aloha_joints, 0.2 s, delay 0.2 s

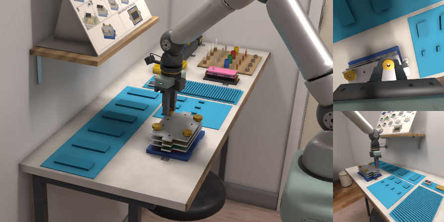R joints 15 33 0 101 0 46 -1, 548 -135 83, 0 0 -100, -24 -97 0, 27. Torso joints 535. Camera 67 1387 839, 28 -86 -43, -94 -33 5
[0.254, 0.582, -0.006, 1.755, 0.003, 0.807, -0.015, 0.25, 0.535]

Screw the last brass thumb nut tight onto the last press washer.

[0.088, 0.591, -0.227, 1.763, 0.180, 0.802, 0.753, 0.19, 0.535]
